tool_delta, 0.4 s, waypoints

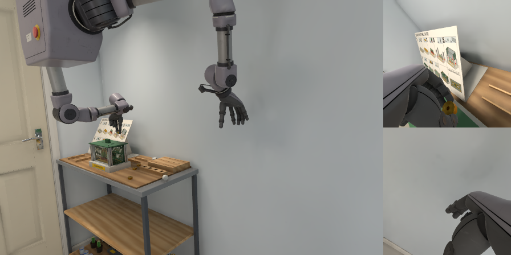R 152 134 1008, 0 100 0, 66 0 75, 96, tips 15 -12 123, 26 105 124, 5 106 125, -16 106 122, -40 102 103. L -461 223 1499, 0 100 0, 44 0 -90, 19, tips 15 -30 124, 22 -64 125, 5 -63 125, -12 -43 56, -28 -40 50. Base. Camera 453, -1 14 99, 100 4 0

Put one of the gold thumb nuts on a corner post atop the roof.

R500500500 L414457503500499442485t502483495i499508498m500509496r500500500l500501501 B500500500
